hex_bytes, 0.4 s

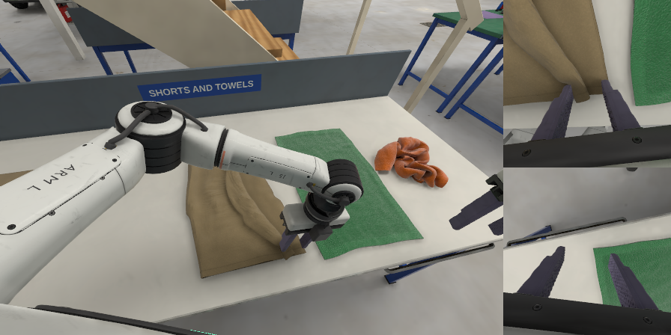R 495 420 200, 1 100 0, -99 1 15, 70. L 109 528 200, -15 99 -3, 97 15 20, 46. Base. Head 9 49. Camera 1365, 0 75 66, 100 0 0

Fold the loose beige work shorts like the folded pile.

8008008008008008007417FE8277EA77D7EE805884800800800800800
